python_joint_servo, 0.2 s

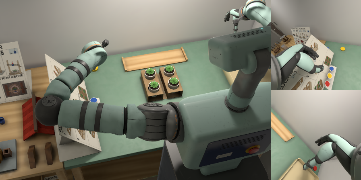R joints 45 58 -31 95 78 -87 58, 555 -305 334, 0 0 -100, 100 5 0, 77, tips 13 -6 105, 18 84 106, 3 84 105. L joints 47 90 -51 119 83 -86 137, 450 381 342, 18 -29 -94, -56 -82 14, 31, tips 13 -19 104, 18 -61 105, 3 -63 105. Torso joints 409. Base. Camera -426 414 1363, 57 -15 -81, -24 -97 1
right.servo_j([0.789, 1.011, -0.544, 1.663, 1.356, -1.517, 1.006])
right.gripper.move(0.077)
right.move_thumb(0.013, -0.006, 0.105)
right.move_index(0.018, 0.084, 0.106)
right.move_middle(0.003, 0.084, 0.105)
left.servo_j([0.820, 1.570, -0.886, 2.084, 1.456, -1.500, 2.391])
left.gripper.move(0.031)
left.move_thumb(0.013, -0.019, 0.104)
left.move_index(0.018, -0.061, 0.105)
left.move_middle(0.003, -0.063, 0.105)
torso.move(0.409)
base.move(0.000, 0.000, 0.000)

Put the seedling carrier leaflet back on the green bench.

right.servo_j([0.790, 1.010, -0.544, 1.662, 1.357, -1.518, 1.006])
right.move_index(0.018, 0.083, 0.106)
right.move_middle(0.003, 0.085, 0.105)
left.servo_j([0.759, 1.681, -0.876, 2.026, 1.527, -1.424, 2.496])
left.gripper.move(0.013)
left.move_thumb(0.013, -0.026, 0.102)
left.move_index(0.017, -0.056, 0.104)
left.move_middle(0.003, -0.059, 0.104)
